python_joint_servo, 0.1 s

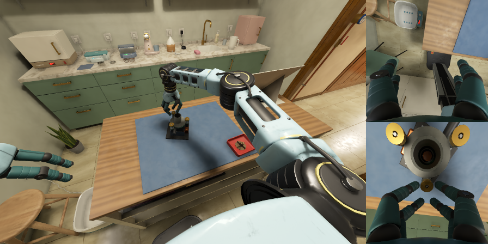R joints 94 26 -105 51 -79 82 114, 618 -234 116, -1 0 -100, 0 100 0, 28, tips 19 -22 131, 19 23 131, -19 13 128, -19 -13 128. L joints 132 62 -105 125 -61 98 -28, 352 213 296, 0 0 -100, 0 -100 0, 112, tips 19 66 131, 19 -66 131, -19 -66 131, -19 66 131. Torso joints 738. Base. Head -28 47. Camera 125 -37 578, 60 -33 -73, -47 -88 0
right.servo_j([1.634, 0.449, -1.828, 0.883, -1.379, 1.434, 1.983])
right.gripper.move(0.028)
right.move_thumb(0.019, -0.022, 0.131)
right.move_index(0.019, 0.023, 0.131)
right.move_middle(-0.019, 0.013, 0.128)
right.move_ring(-0.019, -0.013, 0.128)
left.servo_j([2.309, 1.089, -1.832, 2.184, -1.070, 1.706, -0.485])
left.gripper.move(0.112)
left.move_thumb(0.019, 0.066, 0.131)
left.move_index(0.019, -0.066, 0.131)
left.move_middle(-0.019, -0.066, 0.131)
left.move_ring(-0.019, 0.066, 0.131)
torso.move(0.738)
base.move(0.000, 0.000, 0.000)
head.move(-0.494, 0.812)

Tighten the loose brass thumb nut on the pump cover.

right.servo_j([1.629, 0.454, -1.809, 0.926, -1.408, 1.431, 1.476])
right.move_middle(-0.019, 0.021, 0.131)
right.move_ring(-0.019, -0.021, 0.130)
head.move(-0.491, 0.812)
